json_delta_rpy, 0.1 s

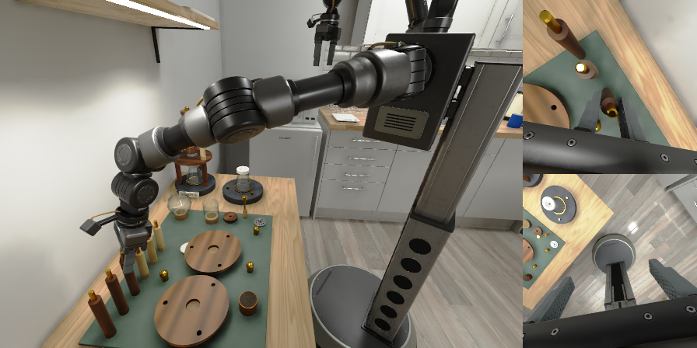R 385 -38 1327, 0 0 -100, 0 -100 0, 110. L 468 772 879, 7 29 -95, 98 -22 0, 26. Base. Camera -37 895 1361, 53 -71 -47, -79 -61 3

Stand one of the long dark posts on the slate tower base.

{"left": {"position": {"x": -0.4, "y": -0.1, "z": -0.4}, "grip": 0.13}}
